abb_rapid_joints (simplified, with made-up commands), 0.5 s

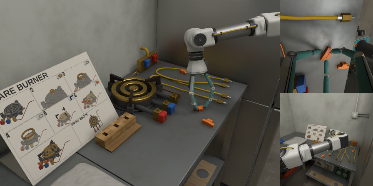R joints 105 54 -110 84 114 -85 -112, 585 -362 843, -23 21 -95, -70 64 31, 36, tips 0 -25 200, 21 12 200, -22 12 200. Torso joints 287. Base. Camera 429 585 1489, 36 -77 -53, -91 -42 0
MoveAbsJ [105.2,53.8,-110.3,83.5,114.0,-85.1,-112.2], v10, fine, tool0;
g_MoveTo 36.3;
Set_thumb [0.0,-24.6,199.9];
Set_index [21.1,12.0,199.8];
Set_middle [-21.5,12.2,199.9];
Set_torso [287.4];
Set_base [0.0,0.0,0.0];

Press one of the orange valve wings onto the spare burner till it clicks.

MoveAbsJ [104.8,53.9,-110.4,84.0,113.7,-84.4,-111.9], v20, fine, tool0;
g_MoveTo 8.0;
Set_thumb [0.0,-11.9,199.8];
Set_index [15.6,9.3,199.9];
Set_middle [-14.9,8.4,200.0];
Set_torso [286.6];
Set_base [0.0,0.2,0.0];
